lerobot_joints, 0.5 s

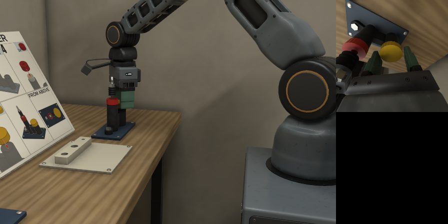R joints 26 39 83 0 58 116, 533 -235 75, 0 0 -100, 62 -79 0, 56. Torso joints 487. Camera 186 741 318, 21 -94 -25, -97 -22 3
{"j1.pos": 26.4, "j2.pos": 38.9, "j3.pos": 83.4, "j4.pos": 0.1, "j5.pos": 57.7, "j6.pos": 115.5, "grip.pos": 59, "t1.pos": 487.0}

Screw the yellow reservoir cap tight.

{"j1.pos": 26.6, "j2.pos": 40.0, "j3.pos": 81.4, "j4.pos": 0.1, "j5.pos": 58.6, "j6.pos": 83.8, "grip.pos": 59, "t1.pos": 487.0}
